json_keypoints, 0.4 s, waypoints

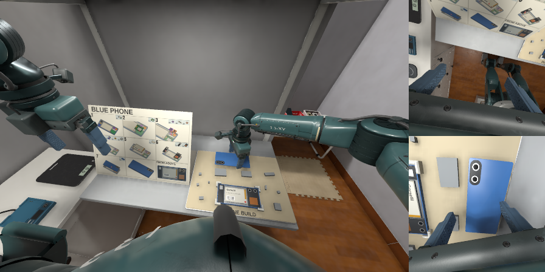R 506 -78 56, 0 0 -100, 95 32 0, 83. L 290 324 306, 1 0 -100, 0 -100 0, 110. Base. Camera 112 10 541, 73 9 -68, 13 -99 0
{"right": {"points": [506.2, -78.5, 175.9, 457.2, -94.2, 55.9, 555.0, -61.7, 55.9]}, "left": {"points": [289.3, 324.5, 425.8, 290.1, 258.9, 306.1, 289.9, 388.9, 305.5]}, "base": [0.0, 0.0, 0.000]}

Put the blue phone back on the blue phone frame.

{"right": {"points": [523.5, -70.6, 162.0, 471.5, -69.8, 42.2, 574.6, -70.4, 41.8]}, "left": {"points": [289.2, 324.5, 425.9, 289.9, 258.9, 306.2, 289.8, 388.9, 305.6]}, "base": [-0.1, 0.0, 0.000]}
